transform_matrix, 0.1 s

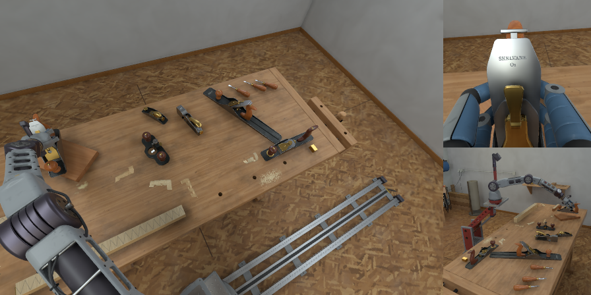R 1131 95 132, 76 -13 -64, -20 -98 -3, 0, tips 18 -10 145, 18 -1 141, -18 5 143, -18 -6 143. Base. Camera 351 -156 948, 31 -37 -87, -61 -78 11
matrix: 0.623 -0.201 0.756 1.131 -0.155 -0.979 -0.133 0.095 0.767 -0.034 -0.641 0.132; gripper: 0.000; thumb: 0.018 -0.010 0.145; index: 0.018 -0.001 0.141; middle: -0.018 0.005 0.143; ring: -0.018 -0.006 0.143
base: 0.000 0.000 0.000

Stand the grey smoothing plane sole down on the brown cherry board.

matrix: 0.635 -0.187 0.750 1.131 -0.155 -0.981 -0.113 0.098 0.757 -0.045 -0.652 0.107; thumb: 0.018 0.015 0.129; index: 0.018 -0.030 0.119; middle: -0.018 -0.029 0.120; ring: -0.018 0.030 0.119
